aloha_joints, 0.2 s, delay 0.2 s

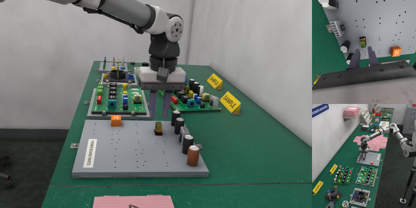R joints 60 110 -105 102 -70 70 -59, 737 -91 52, 0 5 -100, -100 -8 0, 24. Torso joints 549. Base. Camera 620 -818 342, 14 93 -34, 99 -12 7
[1.051, 1.916, -1.838, 1.781, -1.226, 1.223, -1.036, 0.22, 0.549, 0.000, 0.000, 0.000]

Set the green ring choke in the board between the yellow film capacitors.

[1.055, 1.890, -1.825, 1.782, -1.301, 1.265, -0.924, 0.22, 0.548, 0.000, 0.000, 0.000]
